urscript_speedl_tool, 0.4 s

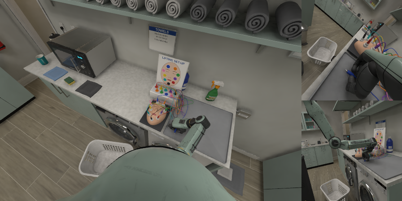R 193 905 398, -1 100 4, -89 -3 46, 7, tips 22 38 129, 24 75 130, 8 53 89, -13 49 80. Base. Camera 912, 0 80 61, 100 0 0

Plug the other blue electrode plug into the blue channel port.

speedl(in_tool([-0.001, -0.002, 0.019, 0.00, 0.00, 0.00]), a=5)
rq_move(240)
set_thumb([0.000, 0.000, 0.000])
set_index([0.000, 0.000, 0.000])
set_middle([0.000, 0.000, 0.000])
set_ring([0.000, 0.000, 0.000])
set_base([0.000, 0.000, 0.000])
